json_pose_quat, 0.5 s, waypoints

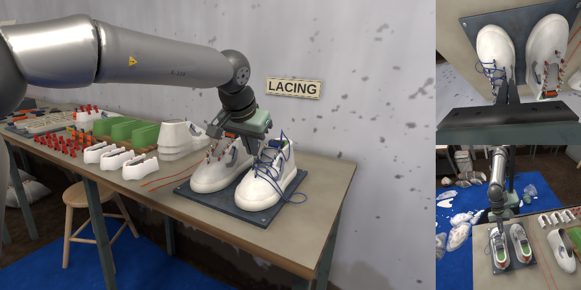R 609 -87 133, 49 0 -87, 5 100 2, 3. Base. Camera 69 -349 374, 77 52 -36, 56 -83 0
{"arm": {"position": [0.609, -0.087, 0.133], "rotation": [0.255, 0.028, 0.967, 0.005], "gripper": 0.003}, "base": [0.000, 0.000, 0.000]}

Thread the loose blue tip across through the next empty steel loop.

{"arm": {"position": [0.621, -0.156, 0.132], "rotation": [0.224, -0.451, 0.862, -0.051], "gripper": 0.000}}
